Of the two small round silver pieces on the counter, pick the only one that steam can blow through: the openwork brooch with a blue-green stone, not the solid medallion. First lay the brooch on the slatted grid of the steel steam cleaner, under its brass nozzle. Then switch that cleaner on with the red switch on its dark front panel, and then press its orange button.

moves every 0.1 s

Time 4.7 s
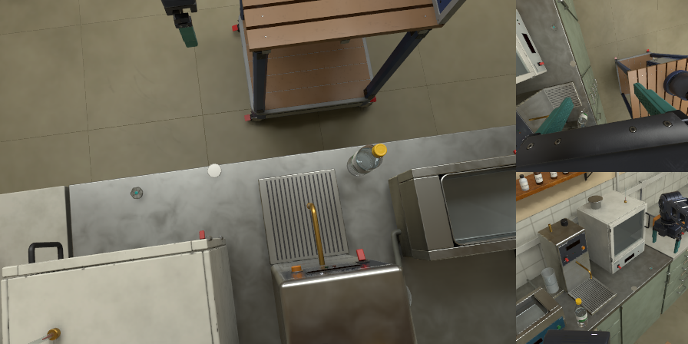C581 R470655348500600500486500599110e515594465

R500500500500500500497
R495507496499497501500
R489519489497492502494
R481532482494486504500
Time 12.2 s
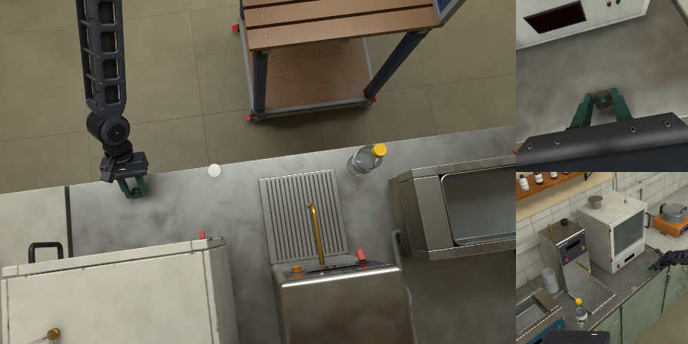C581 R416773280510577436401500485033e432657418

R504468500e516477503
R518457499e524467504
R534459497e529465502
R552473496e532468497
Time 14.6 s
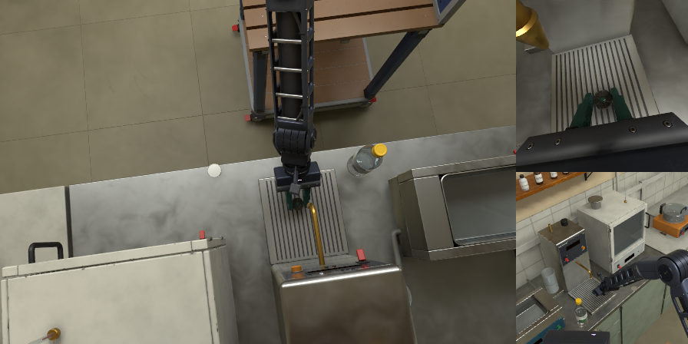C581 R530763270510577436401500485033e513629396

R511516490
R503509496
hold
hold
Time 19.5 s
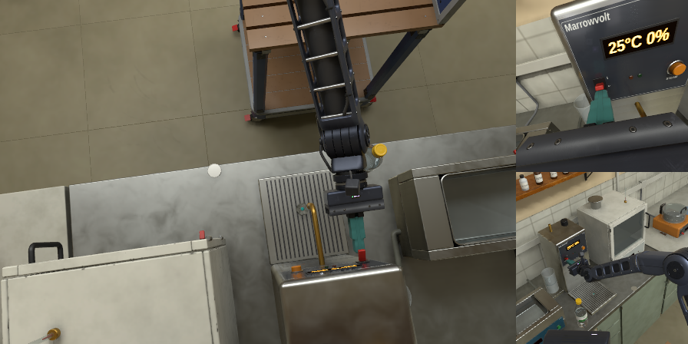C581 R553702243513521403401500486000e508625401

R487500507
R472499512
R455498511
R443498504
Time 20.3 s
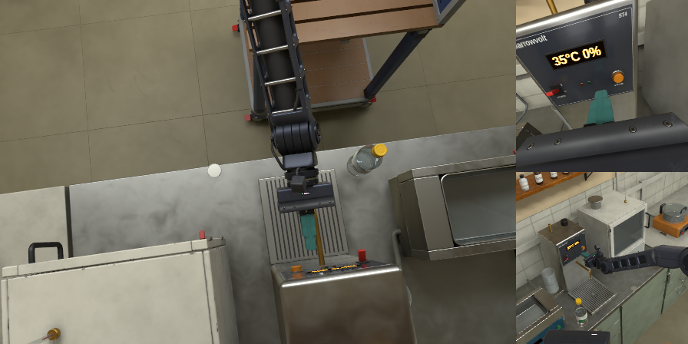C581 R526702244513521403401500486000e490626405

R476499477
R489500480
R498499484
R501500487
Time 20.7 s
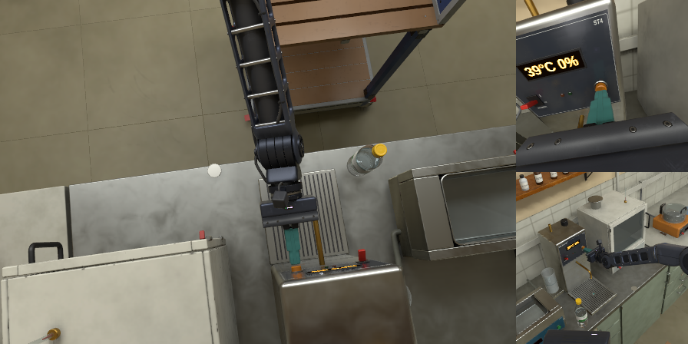C581 R520701237514521403401500486000e486631402

hold
hold
hold
R498499513500500500512
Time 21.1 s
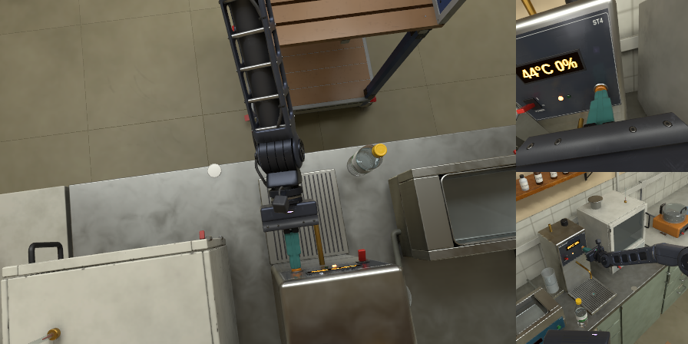C581 R520701236514521403401500486000e486631400

R496498530500500500540
R494493549500500500540
R494488560500500500540
R495483566500500500540
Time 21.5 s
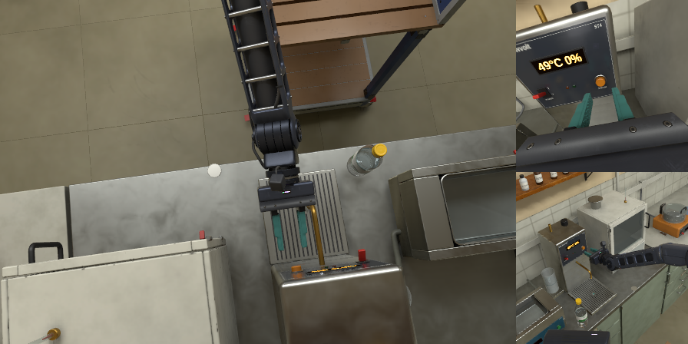C581 R519700248514520403401500486044e485624410

R495482566500500500540
R496484560501500500540
R496487549501500500526
R498492532e499485528
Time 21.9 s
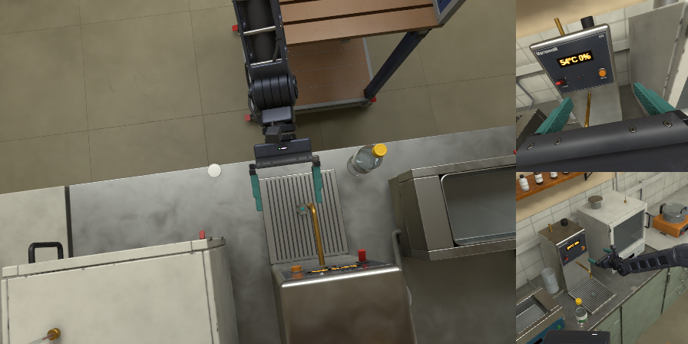C581 R517694268513521403401500486110e486613427

R498496516e497493515
Re497499505
hold
hold
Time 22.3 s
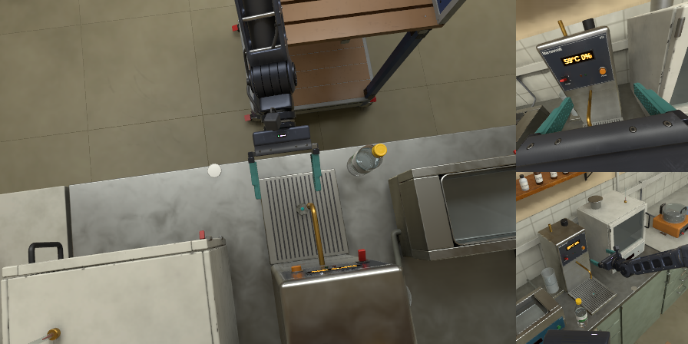C581 R516693272513521403401500486110e485611430

hold
hold
hold
hold
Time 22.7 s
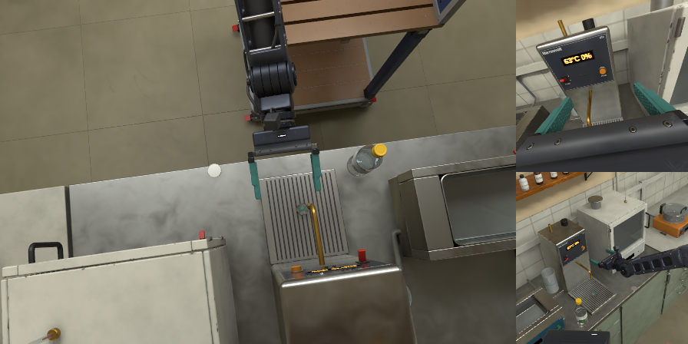C581 R516693272513521403401500486110e485611430

hold
hold
hold
hold
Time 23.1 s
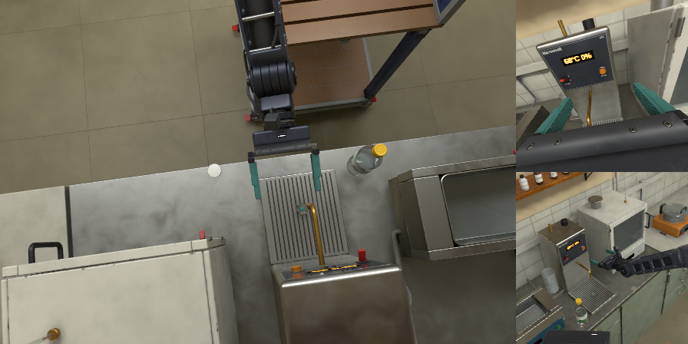C581 R516693272513521403401500486110e485611430

hold
hold
hold
hold
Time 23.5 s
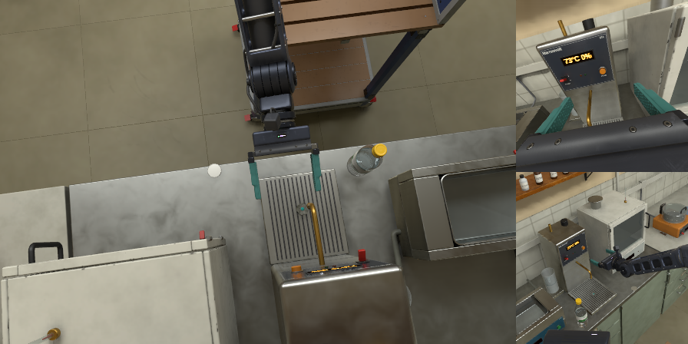C581 R516693272513521403401500486110e485611430

done
